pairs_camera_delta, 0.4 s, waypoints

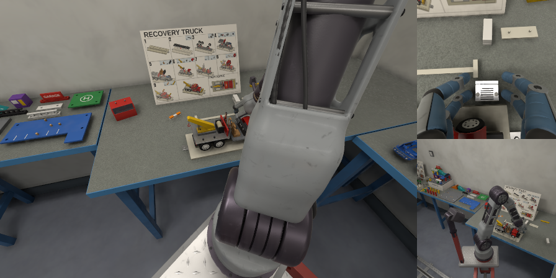R 156 -103 700, -12 23 97, 97 -16 16, 55, tips 18 -36 147, 18 35 147, -18 36 146, -18 -35 146. Base. Camera 1271, 0 -68 -73

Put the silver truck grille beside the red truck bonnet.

position x=+0 y=+1 z=+3 rotation rx=+0.1 ry=+0.0 rz=+0.0 grip=+1 thumb thumb_x=+0 thumb_y=+0 thumb_z=+0 index index_x=+0 index_y=+0 index_z=+0 middle middle_x=+0 middle_y=+0 middle_z=+0 ring ring_x=+0 ring_y=+0 ring_z=+0 | base forward=+0 left=+0 turn_left=+0.0
